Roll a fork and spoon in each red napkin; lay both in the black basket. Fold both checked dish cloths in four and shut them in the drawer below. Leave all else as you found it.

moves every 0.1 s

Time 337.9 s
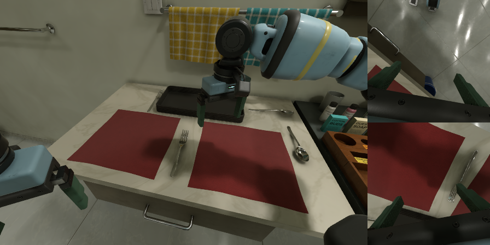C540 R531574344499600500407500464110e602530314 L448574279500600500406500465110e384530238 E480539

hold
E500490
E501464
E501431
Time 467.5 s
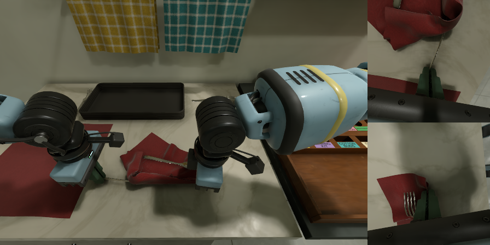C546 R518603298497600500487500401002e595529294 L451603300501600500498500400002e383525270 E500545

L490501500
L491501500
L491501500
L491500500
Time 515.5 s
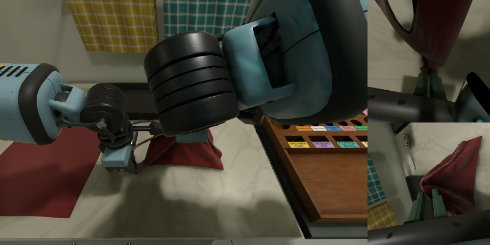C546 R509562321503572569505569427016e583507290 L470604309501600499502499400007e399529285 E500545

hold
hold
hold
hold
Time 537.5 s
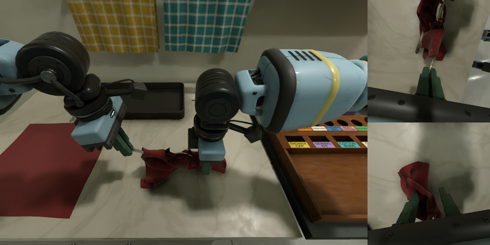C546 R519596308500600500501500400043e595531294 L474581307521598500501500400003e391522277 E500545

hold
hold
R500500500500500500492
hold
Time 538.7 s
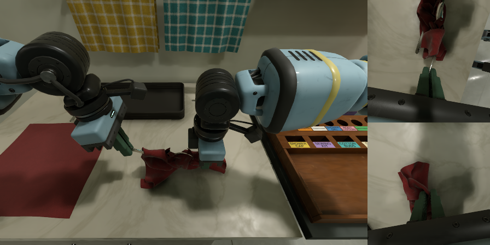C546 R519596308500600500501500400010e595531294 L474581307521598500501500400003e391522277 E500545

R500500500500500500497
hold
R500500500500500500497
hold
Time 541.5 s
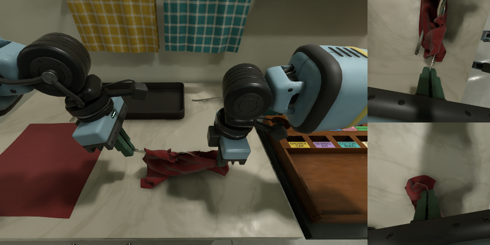C546 R530594307498600500501500400002e605530290 L474581307522598500500500400003e391522277 E500545

R508501500
R507501500
R500502500500500499500 L500500500500500500500
hold
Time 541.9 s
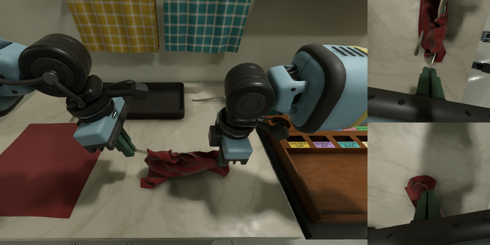C546 R530594307498600500501500400002e606530290 L475581306522597500500500400003e391522278 E500545

hold
hold
hold
hold
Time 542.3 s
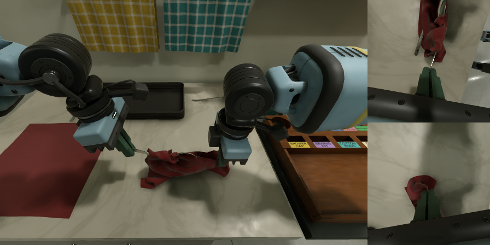C546 R530594307498600500501500400002e606530290 L475581306522598500500500400003e391522278 E500545

hold
hold
hold
hold
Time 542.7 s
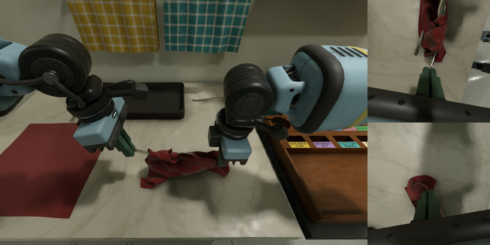C546 R530594307498600500501500400002e606530290 L475581306522598500500500400003e391522278 E500545

hold
hold
hold
hold
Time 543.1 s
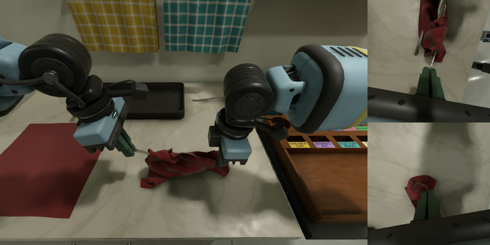C546 R530594307498600500501500400002e606530290 L475581306522598500500500400003e391522278 E500545

hold
hold
hold
hold
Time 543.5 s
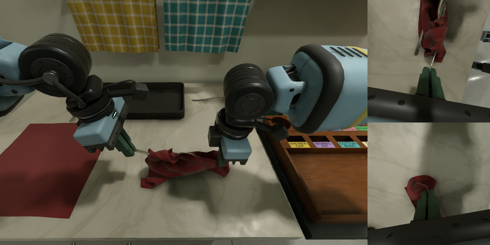C546 R530594307498600500501500400002e606530290 L475581306522598500500500400003e391522278 E500545

R502502500500501498500 L498499500500500500490
hold
hold
hold
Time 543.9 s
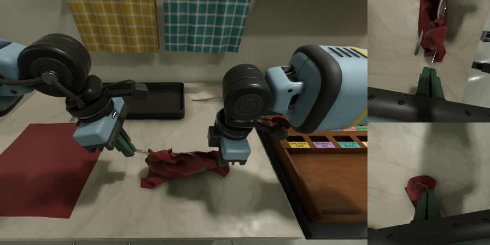C546 R530594307499600500500500400002e606530290 L475581306522597500500500400002e391522277 E500545

hold
R503501500
R505501500
R507501500
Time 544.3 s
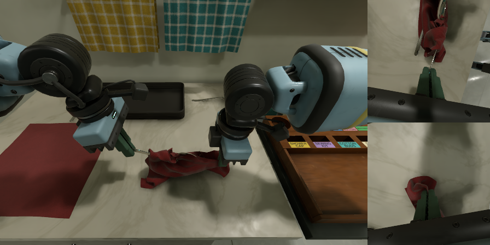C546 R530594307499600500500500400002e606530290 L475581306523597500500500400002e391522277 E500545

R508502500
R508502500 L498499501
R509503500499500498500
R509503500
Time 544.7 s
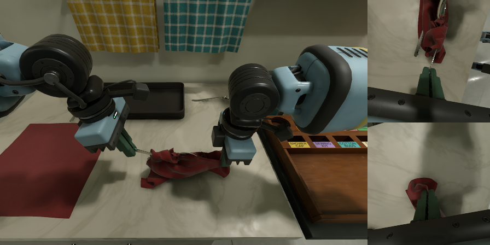C546 R532594307498600500501500400002e608530289 L476581306523597500500500400002e391523278 E500545

R510503500
R511503500
R511503501
R512504501
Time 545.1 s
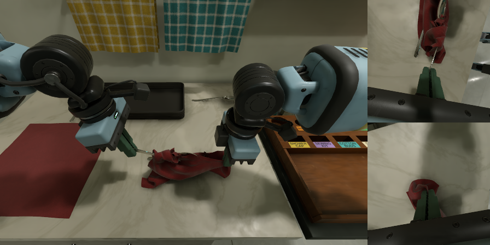C546 R534594307497600500501500400002e610531288 L476581306524597500500500400002e392523278 E500545

R512504500
R512504500500501496500
R513504500
R513504500
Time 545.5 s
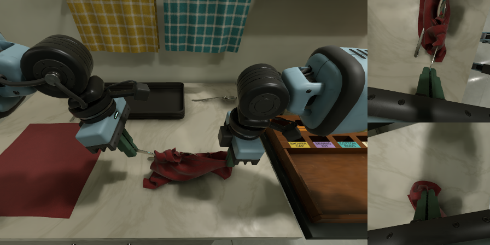C546 R536594307498600500501500400002e611531287 L476582306524597500500500400002e392523278 E500545

R512504500
R512503500
R512503500
R512504500
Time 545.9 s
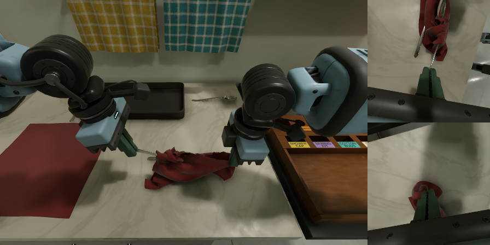C546 R538594307498600500501500400002e613531286 L476582307524597500500500400002e392523278 E500545

R513504500
R513504500
R511503500
R511504500
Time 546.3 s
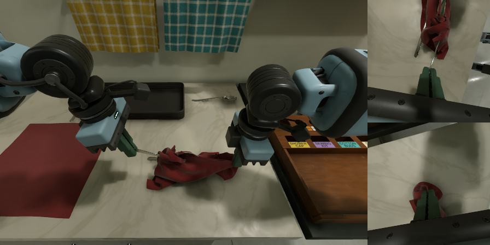C546 R540594307498600500501500400002e615531285 L476582307523597500500500400002e392522278 E500545

R512504501499501496500
R513504501
R513504500
R513504500
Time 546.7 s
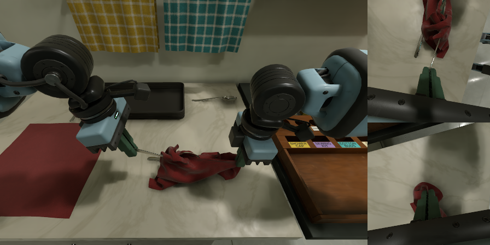C546 R542594307499600500500500400002e616532284 L476582307524597500500500400002e392523278 E500545

R513504500
R511504500
R510504500e502498498
Re500496499
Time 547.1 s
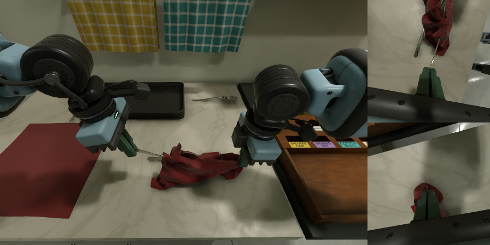C546 R544594307499600500500500400002e617531283 L476581306523597500500500400002e392522278 E500545

hold
hold
hold
L495499500
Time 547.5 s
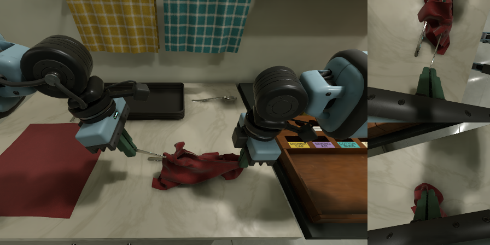C546 R544595307500600500500500400002e617531283 L476582307523597500500500400002e391523278 E500545

hold
hold
hold
hold
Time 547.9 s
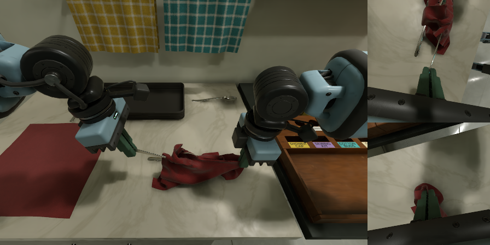C546 R544595307500600500500500400002e617531283 L476582307523597500500500400002e391523278 E500545

hold
hold
hold
hold
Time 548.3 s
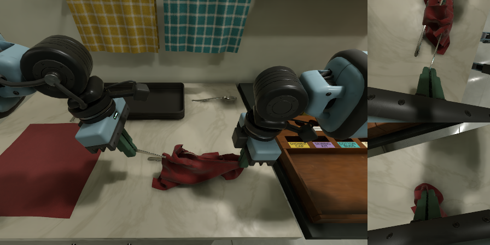C546 R544595307500600500500500400002e617531283 L476582307523597500500500400002e391523278 E500545

hold
hold
hold
hold
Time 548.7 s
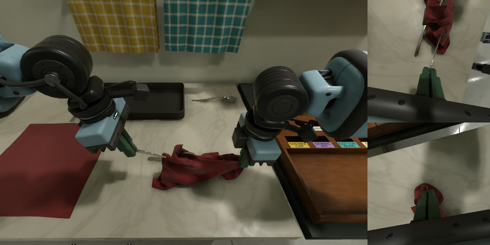C546 R544595307500600500500500400002e617531283 L476582307523597500500500400002e391523278 E500545

hold
hold
hold
hold
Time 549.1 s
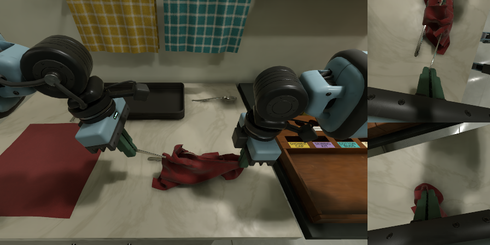C546 R544595307500600500500500400002e617531283 L476582307523597500500500400002e391523278 E500545

hold
hold
hold
hold
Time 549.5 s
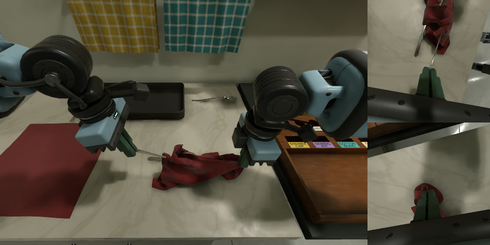C546 R544595307500600500500500400002e617531283 L476582307523597500500500400002e391523278 E500545

hold
hold
L495499500
L493499500
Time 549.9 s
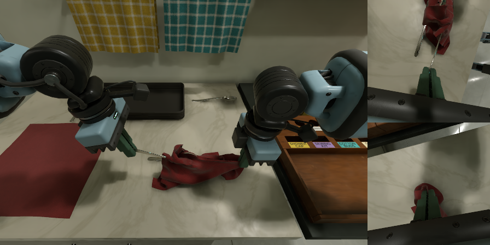C546 R544595307500600500500500400002e617531283 L475582307523597500500500400002e391523278 E500545

L491498500
L490498500
L489498500
L488498500
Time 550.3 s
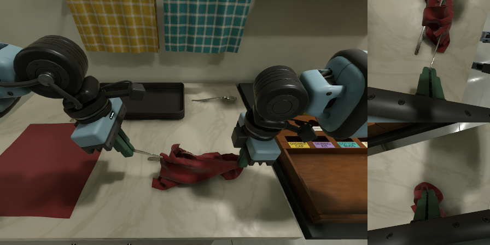C546 R543595307498600500501500400002e617531283 L474582306524597500500500400002e390523277 E500545

L488498501
L488498501
L488498500
L487498500
